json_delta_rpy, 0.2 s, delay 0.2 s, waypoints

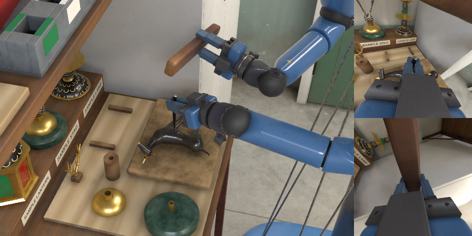R 356 -297 294, 65 -74 19, -21 6 97, 38. L 455 -201 178, 47 -82 -33, -86 -50 0, 9. Base. Camera 741 825 1118, -20 -70 -68, -96 27 1

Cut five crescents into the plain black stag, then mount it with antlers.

{"right": {"position": {"x": 1.6, "y": 0.2, "z": -31.3}, "rotation": {"roll": 1.4, "pitch": 5.7, "yaw": 0.0}, "grip": 0.30}, "left": {"position": {"x": 2.7, "y": -2.0, "z": -6.3}, "rotation": {"roll": 0.2, "pitch": 0.1, "yaw": 0.2}, "grip": 0.00}, "base": {"forward": 0.3, "left": -0.3, "turn_left": 0.0}}
